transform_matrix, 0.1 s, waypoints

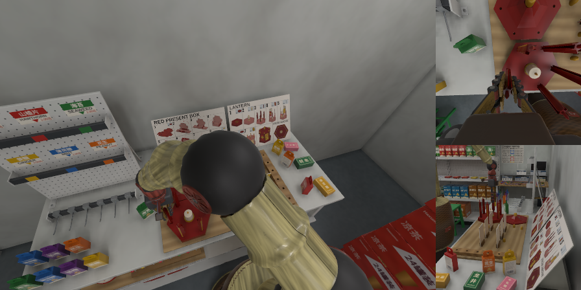R 389 365 151, 0 0 -100, 20 -98 0, 14. Camera 54 188 945, 66 -8 -75, -11 -99 0
matrix: 0.980 0.201 0.000 0.389 0.201 -0.980 -0.002 0.365 -0.001 0.002 -1.000 0.151; gripper: 0.014

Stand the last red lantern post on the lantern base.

matrix: 0.978 0.208 0.002 0.389 0.208 -0.978 -0.003 0.366 0.001 0.003 -1.000 0.143; gripper: 0.007
